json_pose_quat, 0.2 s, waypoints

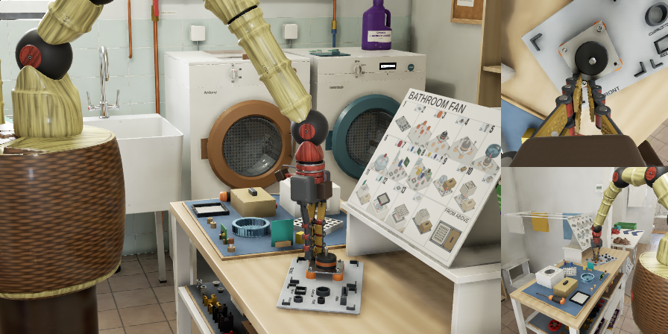R 416 -516 47, 1 -4 -100, -97 -24 0, 8. Base. Camera -640 -1631 616, 60 76 -24, 78 -62 0
{"arm": {"position": [0.416, -0.516, 0.047], "rotation": [0.014, 0.787, -0.617, 0.017], "gripper": 0.008}, "base": [0.000, 0.000, 0.000]}

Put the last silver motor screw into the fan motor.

{"arm": {"position": [0.416, -0.517, 0.048], "rotation": [0.009, 0.788, -0.616, 0.012], "gripper": 0.013}, "base": [0.000, -0.001, 0.000]}
